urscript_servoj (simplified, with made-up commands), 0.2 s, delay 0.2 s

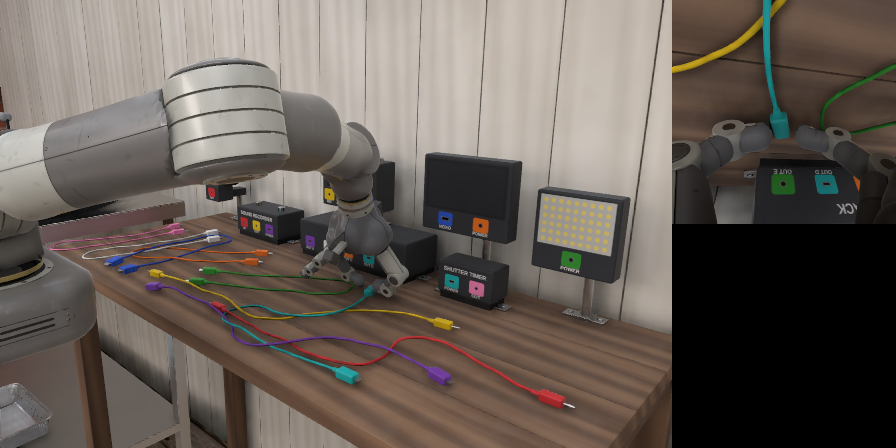R joints 77 75 82 111 -102 66 -80, 629 -150 15, 35 12 -93, -13 99 8, 21, tips 0 -23 158, 30 125 157, 0 21 160, -30 123 159. Torso joints 719. Base. Camera -116 -783 392, 70 67 -25, 69 -72 0
servoj([1.3363, 1.3054, 1.4313, 1.9382, -1.7825, 1.1542, -1.4022])
rq_move(221)
set_thumb([0.000, -0.023, 0.158])
set_index([0.030, 0.125, 0.157])
set_middle([0.000, 0.021, 0.160])
set_ring([-0.030, 0.123, 0.159])
set_torso([0.719])
set_base([0.000, 0.000, 0.0000])

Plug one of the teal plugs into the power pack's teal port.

servoj([1.3490, 1.2764, 1.4825, 1.9294, -1.7422, 1.2012, -1.4407])
rq_move(220)
set_thumb([0.000, -0.023, 0.157])
set_ring([-0.030, 0.125, 0.157])
set_torso([0.718])
